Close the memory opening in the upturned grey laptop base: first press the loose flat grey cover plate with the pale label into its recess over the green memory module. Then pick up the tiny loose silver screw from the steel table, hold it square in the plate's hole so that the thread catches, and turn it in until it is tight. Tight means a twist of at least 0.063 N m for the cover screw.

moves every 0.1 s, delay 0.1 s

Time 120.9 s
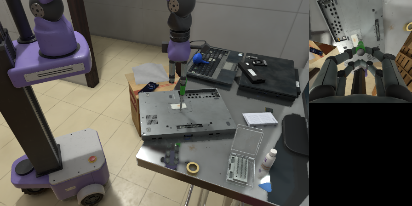C540 R519609409502600501479502402012t518487645i518515645m482504645r482495645e462497445

R503504507500546502500
R502504504500529501500
hold
R499504501501503501500
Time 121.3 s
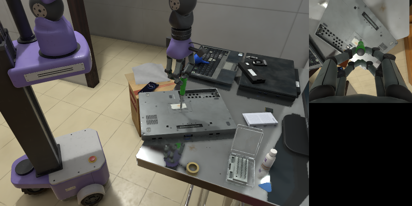C540 R520609411502600500433501425012t518487645i518515645m482504645r482495645e465499452

hold
hold
R500501500
R499499499500497501500
R498499497500480500500
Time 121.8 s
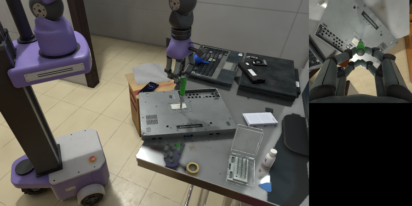C540 R520609411502600500433501426012t518487645i518515645m482504645r482495645e465499452

R496499495500463500500
R496500493500455500500
R498500492501452500500
R500499492501452500500
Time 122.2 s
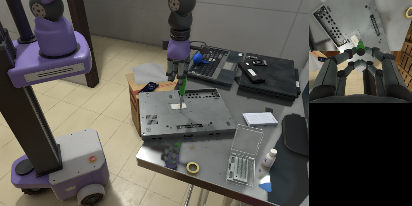C540 R519609409501600501474501403012t518487645i518515645m482504645r482495645e463498447

R501500492500452500500
R502500493500452500500
R503500493500452500500e495502480
R504500493500452499500
